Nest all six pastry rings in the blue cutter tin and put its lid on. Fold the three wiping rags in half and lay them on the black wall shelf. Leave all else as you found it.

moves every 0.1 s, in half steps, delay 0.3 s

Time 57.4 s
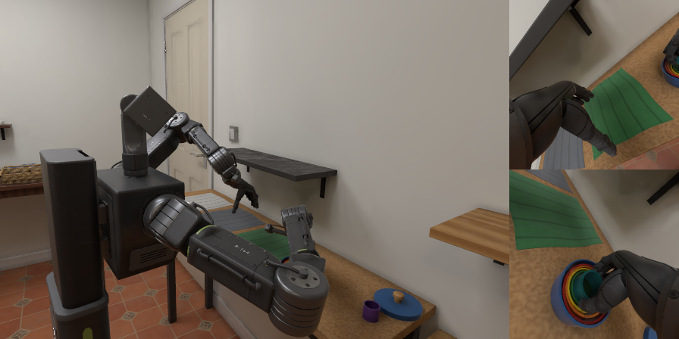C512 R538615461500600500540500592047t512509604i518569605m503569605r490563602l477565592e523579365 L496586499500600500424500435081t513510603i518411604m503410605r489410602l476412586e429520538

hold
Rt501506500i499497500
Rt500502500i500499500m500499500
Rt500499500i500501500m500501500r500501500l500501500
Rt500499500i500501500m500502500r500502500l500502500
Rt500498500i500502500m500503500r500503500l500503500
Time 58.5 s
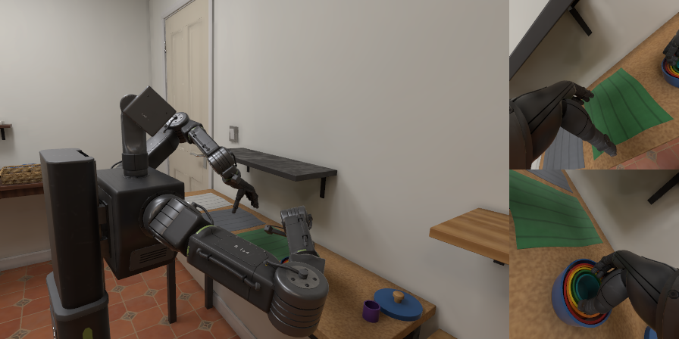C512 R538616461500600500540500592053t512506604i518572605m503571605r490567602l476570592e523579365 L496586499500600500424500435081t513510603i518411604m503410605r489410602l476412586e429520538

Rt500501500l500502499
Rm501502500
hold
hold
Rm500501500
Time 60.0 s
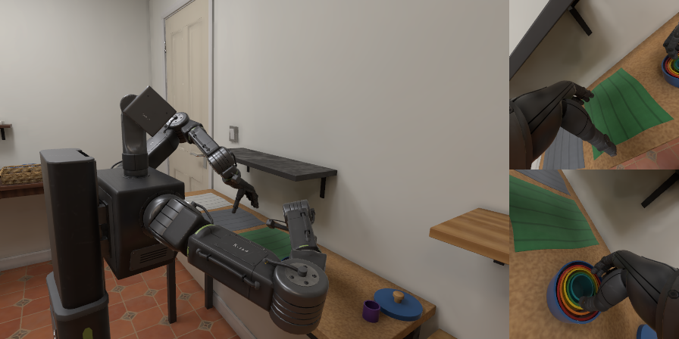C512 R540610460500600500540500592050t513510604i518571605m504574605r490573602l477575592e523577365 L496586499500600500424500435081t513510603i518411604m503410605r489410602l476412586e429520538

R568498429
R568498429
R570498430
R570498430
R570498430
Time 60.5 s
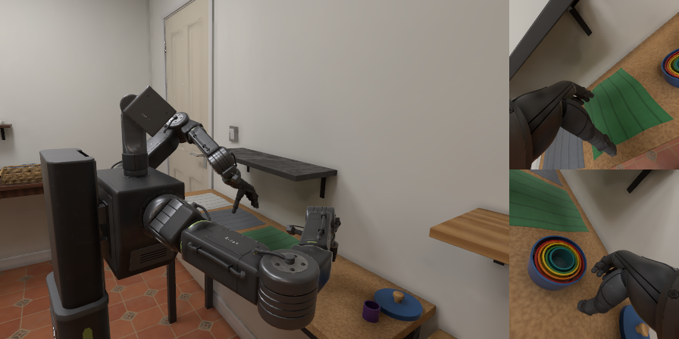C512 R553609446500600500540500592054t513506604i518573605m504574605r490573602l477575592e518568356 L496586499500600500424500435081t513510603i518411604m503410605r489410602l476412586e429520538

R566498431
R561498435
R557500441
R551502447
R542510454
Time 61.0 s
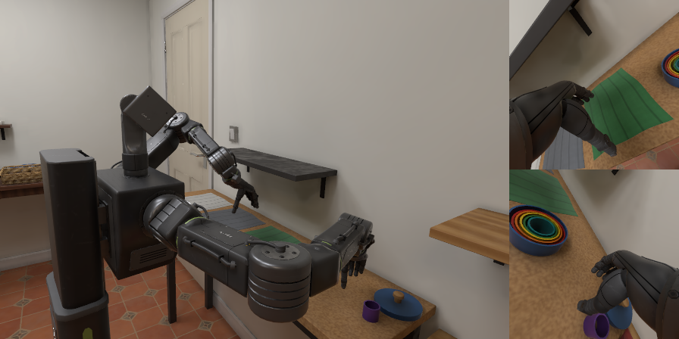C512 R570609430499600501540500592054t513506604i518573605m504574605r490573602l477575592e513561352 L496586499500600500424500435081t513510603i518411604m503410605r489410602l476412586e429520538

R534518464
R525526473
R517530481
R509530488
R502526494
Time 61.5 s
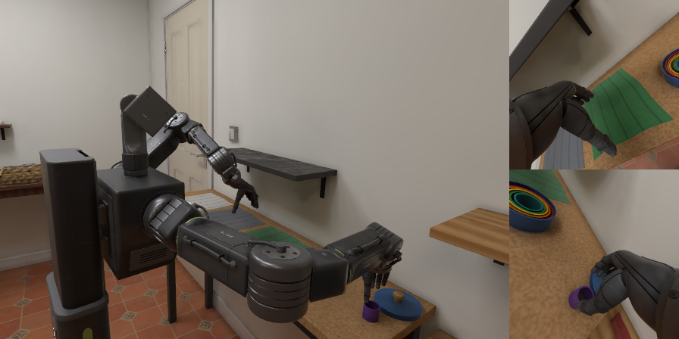C512 R579612420500600500540500592054t513506604i518573605m504574605r490573602l477575592e514562352 L496586499500600500424500435081t513510603i518411604m503410605r489410602l476412586e429520538

R498522498
R496520500
R496518500
R498516502
R498512500
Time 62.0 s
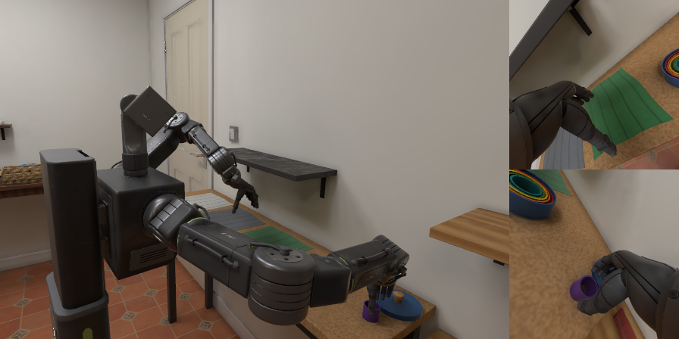C512 R581618418500600500540500592054t513506604i518573605m504574605r490573602l477575592e514564353 L496586499500600500424500435081t513510603i518411604m503410605r489410602l476412586e429520538

hold
hold
hold
Rt500504500i500497500m500497500r500497500l500498500
Rt500509500i500491500m500492500r500492500l500493500
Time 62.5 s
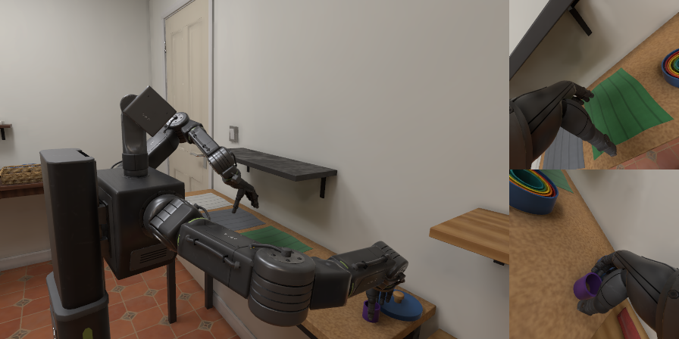C512 R581621418500600500540500592054t513506604i518573605m504574605r490573602l477575592e515564353 L496586499500600500424500435081t513510603i518411604m503410605r489410602l476412586e429520538

Rt500511500i500489500m500488500r500488500l500490500
Rt500504500i500498500m500499500r500494500l500495499
Rt500507500i500497500m500499500r500495500l500496499
Rt500507499
Ri500496499m500498499
Rt501506499i500495499m500497499r500497500l500497500
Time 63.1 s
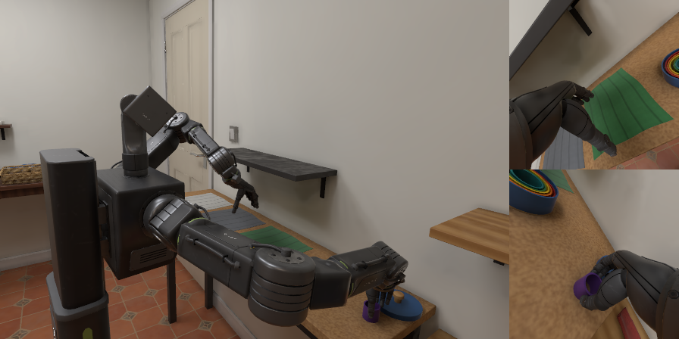C512 R580621418500600500540500592039t513515604i518566605m504567605r490564602l477565592e515564353 L496586499500600500424500435081t513510603i518411604m503410605r489410602l476412586e429520538

Ri500494499
Rm500498500
hold
Rt500506499
hold
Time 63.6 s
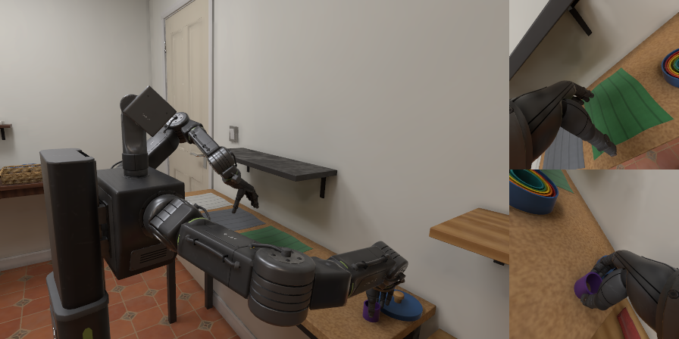C512 R581621418500600500540500592035t513517604i518565605m504565605r490560602l477562592e515564353 L496586499500600500424500435081t513510603i518411604m503410605r489410602l476412586e429520538

R498494502
R498486502
R498474500
R496460500
R494448502
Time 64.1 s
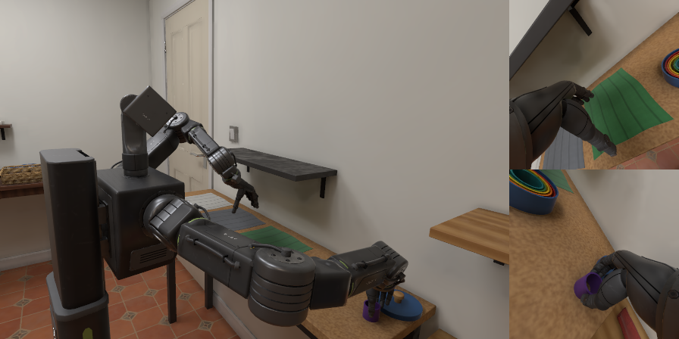C512 R581620419500600500540500592035t512517604i518564605m504565605r490559602l477561592e515564353 L496586499500600500424500435081t513510603i518411604m503410605r489410602l476412586e429520538

R492436506
R483436515
R468446528
R454462544
R443480553
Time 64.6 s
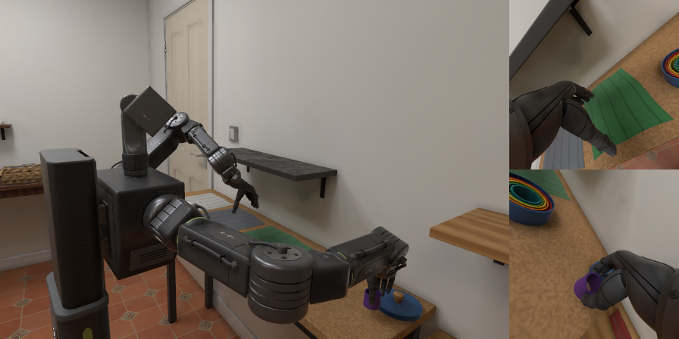C512 R580610420500600500540500592035t512517604i518564605m504565605r490559602l477561592e514562352 L496586499500600500424500435081t513510603i518411604m503410605r489410602l476412586e429520538

R439492559t502506499i499495500
R437498561
R437500561
R437500563
R435500563
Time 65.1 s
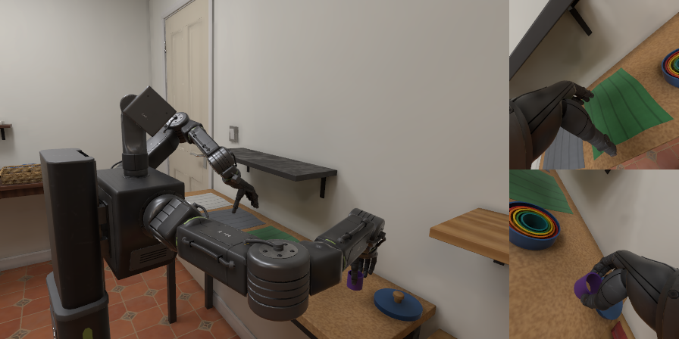C512 R570605429500600500540500591035t513517604i518565605m504565605r490559602l477561592e513561352 L496586499500600500424500435081t513510603i518411604m503410605r489410602l476412586e429520538

R437500561
R437500561
R439500557
R443500555t499506499
R447500551
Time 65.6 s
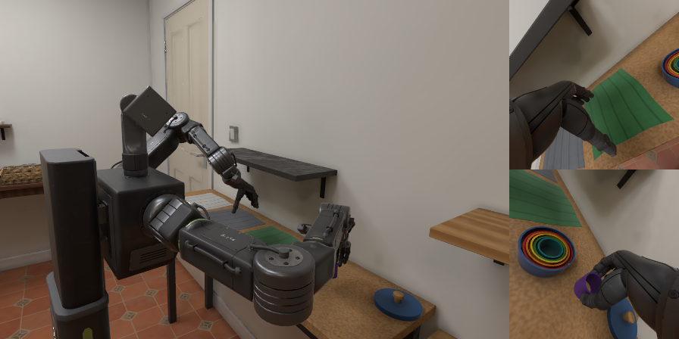C512 R556606444500600500540500591035t514517604i517565606m504565605r490559602l477561592e516566355 L496586499500600500424500435081t513510603i518411604m503410605r489410602l476412586e429520538

R452500546
R458500540e520524531
R462500534
R468500528
R473502523
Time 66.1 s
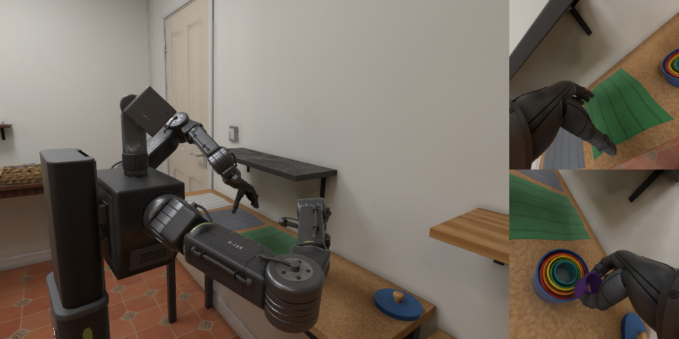C512 R545606455500600500540500591035t512517604i517565606m504565605r490559602l477561592e521573361 L496586499500600500424500435081t513510603i518411604m503410605r489410602l476412586e429520538

R477504519
R481504517
R483504515
R487502511
R492500506
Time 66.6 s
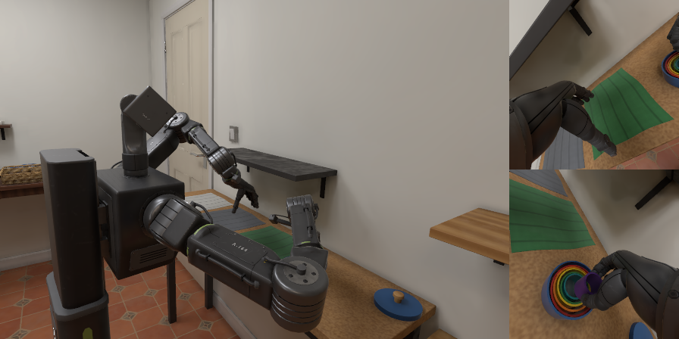C512 R540607459500600500540500592035t512517604i517565606m504565605r490559602l477561592e523576364 L496586499500600500424500435081t513510603i518411604m503410605r489410602l476412586e429520538

hold
hold
R496504502
R494512502
R494522504
R494526502
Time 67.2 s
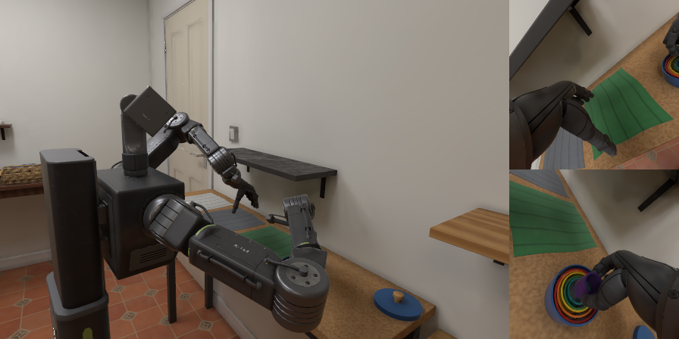C512 R539608461500600500540500592035t512517604i517565606m504565605r490559602l477561592e524578366 L496586499500600500424500435081t513510603i518411604m503410605r489410602l476412586e429520538

R496526500
R498524500
R498520500
R498514500
R498508500
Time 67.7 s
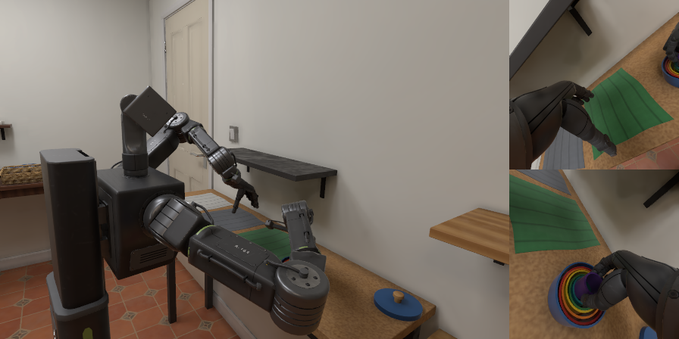C512 R538613461500600500540500592035t512517604i517565606m504565605r490559602l477561592e524579366 L496586499500600500424500435081t513510603i518411604m503410605r489410602l476412586e429520538

hold
hold
Rt502506499
hold
hold
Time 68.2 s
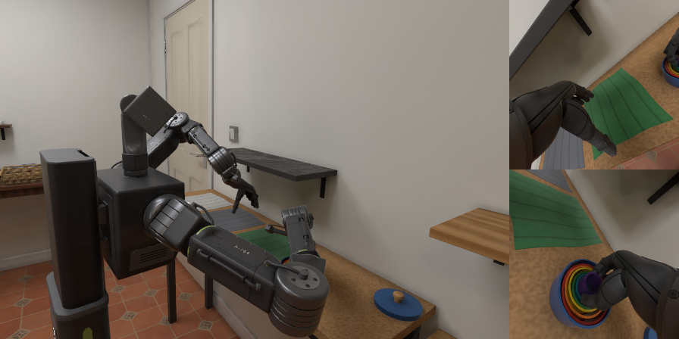C512 R539615461500600500540500592035t512517604i517565606m504565605r490559602l477561592e523579366 L496586499500600500424500435081t513510603i518411604m503410605r489410602l476412586e429520538

Rt500503500i500497500m500499500
Rt499500500i500499500m500501500
Rt499499500i500501500r500501500l500501500
Rt499499500i500502500m500502500r500502500l500502500
Rt500498500i500503500m500503500r500503500l500503500
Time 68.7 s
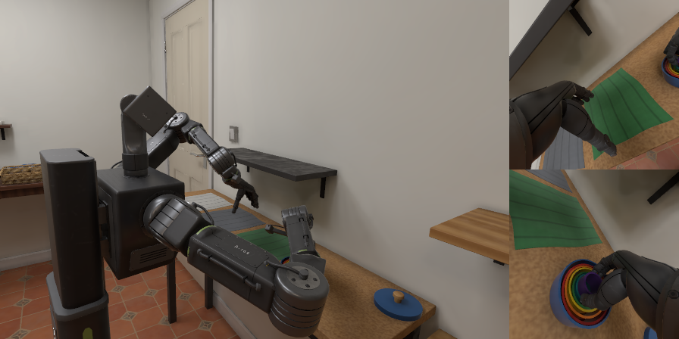C512 R538615461500600500540500592036t513516604i517565606m504565605r490559602l477561592e523579366 L496586499500600500424500435081t513510603i518411604m503410605r489410602l476412586e429520538

Rt500497500i500503500m500503500r500504500l500504500
Rt500495500i500503500r500506500l500506500
Rr500507500
Rl500504500
Rl500503500
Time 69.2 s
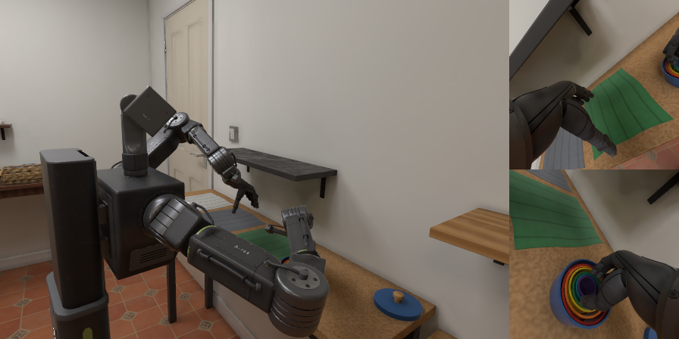C512 R538615461500600500540500592042t512514604i518568606m503568605r490563602l477565592e523579366 L496586499500600500424500435081t513510603i518411604m503410605r489410602l476412586e429520538

hold
hold
R496488500i500499499
R498478500
R500466498i500499500
R508462494500502500500
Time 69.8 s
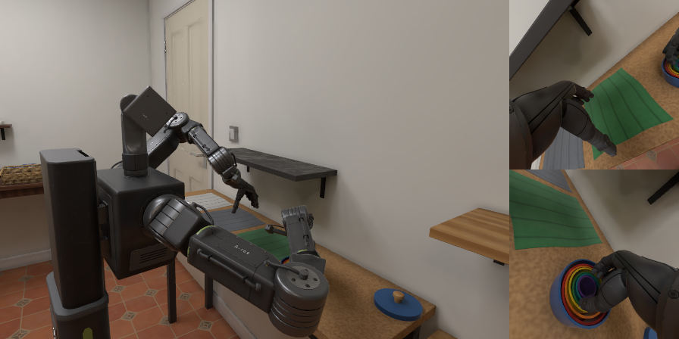C512 R538615461500600500540500592046t512510604i518569606m503569605r490569602l477571592e523579366 L496586499500600500424500435081t513510603i518411604m503410605r489410602l476412586e429520538

R529468487500506500500
R551480477500508500500
R570492468500512500500
R582498462500514500500
R586500460500516498500
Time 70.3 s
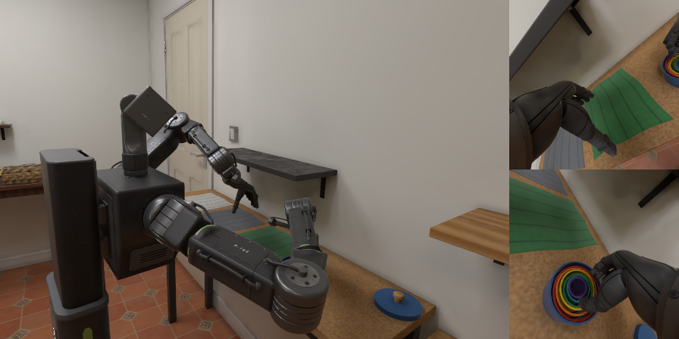C512 R543609460500600500543500591046t512510604i518568606m503569605r490569602l477571592e523577365 L496586499500600500424500435081t513510603i518411604m503410605r489410602l476412586e429520538

R588500459500516498500
R588502459500516498500
R590502459500516498500
R590502459498516498500
R590500459498516498500
